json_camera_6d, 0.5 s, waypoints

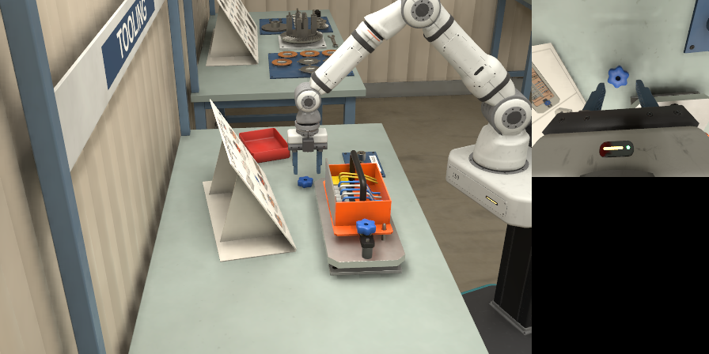R 120 -23 1836, 3 88 47, 100 -3 0, 56. Camera 905, -3 -88 -47
{"arm": {"position": [0.120, -0.023, 1.836], "rotation": [-0.014, -0.472, 0.881, 1.000, -0.029, 0.000], "gripper": 0.056}}

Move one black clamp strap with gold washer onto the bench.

{"arm": {"position": [0.203, -0.058, 1.737], "rotation": [-0.015, -0.472, 0.881, 1.000, -0.030, 0.000], "gripper": 0.056}}
